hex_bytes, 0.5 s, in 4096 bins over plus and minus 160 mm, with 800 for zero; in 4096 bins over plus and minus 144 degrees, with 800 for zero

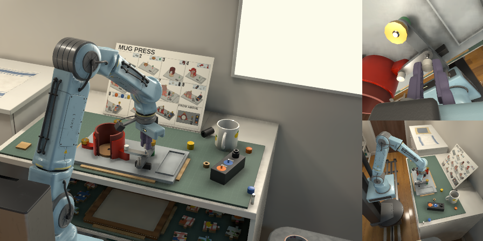R -79 803 1367, -1 100 1, 68 1 -73, 15. Base. Camera 1762, 2 46 89, 100 -5 0

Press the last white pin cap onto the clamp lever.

7EE80787A802806800FF8800800800
